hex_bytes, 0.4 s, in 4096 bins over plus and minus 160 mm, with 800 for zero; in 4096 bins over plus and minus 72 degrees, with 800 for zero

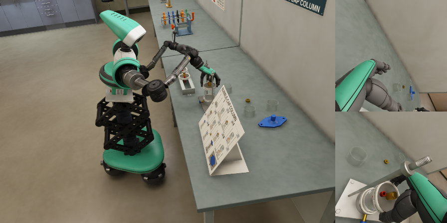R 177 797 1357, -2 99 -16, 99 0 -15, 76, tips 15 3 125, 24 94 126, 6 94 126, -10 43 56, -22 42 51. L 102 741 1785, 42 -4 -91, -83 -41 -37, 96, tips 15 12 123, 21 -106 124, 4 -106 125, -13 -107 122, -28 -104 102. Base. Camera 1740, -6 58 81, 99 11 0

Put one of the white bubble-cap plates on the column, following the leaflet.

83580096C7FE80D7FF5F1800800800800800800800800800800800800800800800800800800800800800000800800800800800800800800800800800800800800800800800800
